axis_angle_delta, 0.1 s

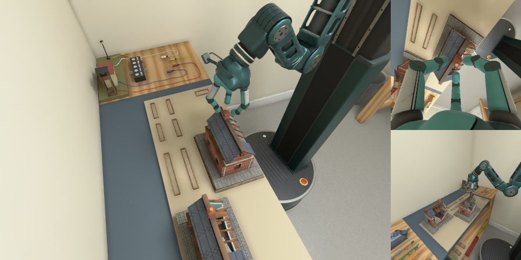R 448 44 240, 7 0 -100, -99 14 -7, 35, tips 0 -27 153, 22 13 153, -22 13 153. Base. Camera 707 403 705, -24 -55 -80, -90 44 -4

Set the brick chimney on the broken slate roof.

position: 0.0 0.0 0.9; rotation: 0.17 -0.98 0.00 3.8; gripper: 6.5; thumb: 0.0 -1.6 0.0; index: 1.4 0.9 0.0; middle: -1.4 0.9 0.0
base: 0.0 0.0 0.0
